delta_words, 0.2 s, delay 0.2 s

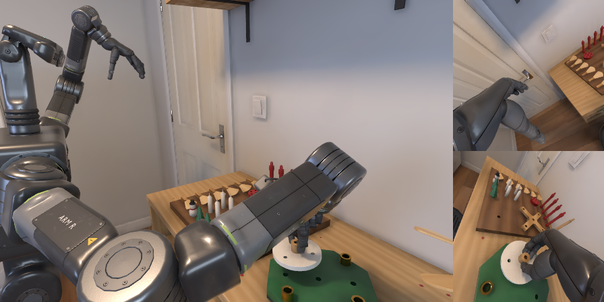R 136 341 484, 0 100 0, -2 0 100, 13, tips 14 31 124, 24 61 126, 6 57 124, -10 41 57, -22 41 52. L -376 -16 1043, 0 100 0, -86 0 -52, 96, tips 15 12 123, 21 -106 124, 4 -106 125, -13 -107 122, -28 -104 102. Base. Camera 437, -1 27 96, 100 4 0

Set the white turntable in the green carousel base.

R right 37 down 6 near 30 tipaway 0 close 13t502511498i499491498m500496499r500501499l500500500 L right 0 B500500500
